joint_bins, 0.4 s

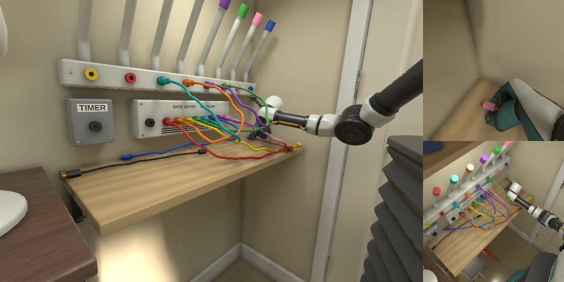R joints 32 37 66 -1 -65 106, 562 -635 796, 58 -4 -81, -18 -98 -9, 13, tips 15 27 124, 15 66 125, 6 43 74, -10 40 66, -21 39 59. Torso joints 255. Base. Camera 299 355 979, 43 -88 -20, -89 -45 3

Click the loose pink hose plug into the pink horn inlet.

125 120 119 84 145 140 36 128 128 128 128 129 128 128 128 128 128 128 128 128 128 128 128 128 128 128
